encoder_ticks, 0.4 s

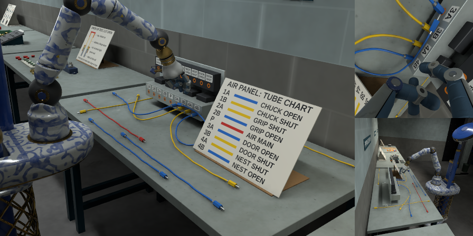R joints 29 18 18 105 1 32 -14, 587 -103 177, 45 0 -89, 89 1 45, 28, tips 0 28 103, 17 9 147, -16 9 147. Torso joints 523. Base. Camera -276 -1269 609, 55 76 -36, 81 -58 2
2373,2252,2248,3244,2057,2409,1890,28,0,28,103,17,9,147,-16,9,147,523,0,0,2048

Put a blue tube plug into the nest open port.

2436,2348,2267,3345,2107,2180,1774,29,0,29,102,16,9,147,-17,9,147,523,0,0,2048
